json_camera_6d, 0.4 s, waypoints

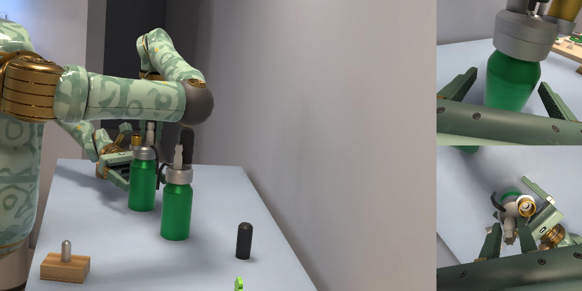R -162 -26 1708, -8 96 25, -99 -6 -9, 27. L -178 88 1719, 64 42 -64, -74 11 -66, 104. Base. Camera 1457, 9 -96 -25
{"right": {"position": [-0.162, -0.026, 1.708], "rotation": [0.067, 0.259, -0.964, -0.994, -0.063, -0.086], "gripper": 0.027}, "left": {"position": [-0.178, 0.088, 1.719], "rotation": [0.209, -0.900, -0.382, -0.739, 0.111, -0.665], "gripper": 0.104}, "base": [0.000, 0.000, 0.000]}

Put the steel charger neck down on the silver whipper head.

{"right": {"position": [-0.160, -0.044, 1.703], "rotation": [0.214, 0.266, -0.940, -0.973, -0.020, -0.228], "gripper": 0.024}, "left": {"position": [-0.189, 0.084, 1.731], "rotation": [0.209, -0.901, -0.379, -0.744, 0.105, -0.660], "gripper": 0.104}, "base": [0.000, 0.000, 0.001]}
